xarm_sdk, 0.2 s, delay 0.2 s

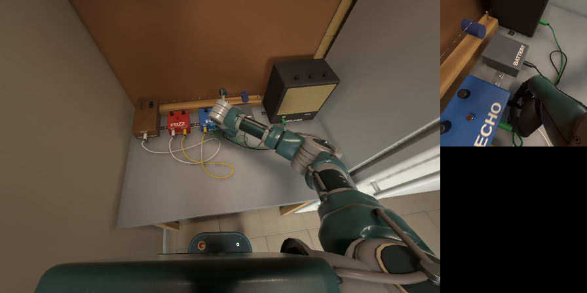R 599 -26 28, 31 43 -85, 9 -90 -42, 0, tips 16 36 106, 18 56 108, 7 45 63, -10 43 56, -22 42 51. Base. Head -1 59. Camera 119 -4 669, 51 -1 -86, -2 -100 0
arm.set_servo_cartesian([599.4, -26.0, 27.9, -153.6, -18.3, -3.1])
arm.set_gripper_position(0)
arm.move_thumb(16.1, 35.9, 105.7)
arm.move_index(18.5, 56.1, 108.3)
arm.move_middle(6.6, 44.9, 63.1)
arm.move_ring(-9.8, 43.5, 55.5)
arm.move_little(-22.0, 41.7, 50.9)
base.move(0.0, 0.0, 0.0)
head.move(-1.3, 59.0)

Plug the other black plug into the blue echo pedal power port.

arm.set_servo_cartesian([607.1, -24.9, 30.6, -153.5, -18.7, -3.1])
arm.move_thumb(19.9, 48.0, 99.7)
arm.move_index(21.5, 43.2, 100.3)
arm.move_middle(6.6, 44.9, 63.2)
arm.move_ring(-9.9, 43.7, 55.3)
arm.move_little(-21.6, 41.7, 50.9)
base.move(0.2, 0.0, 0.0)
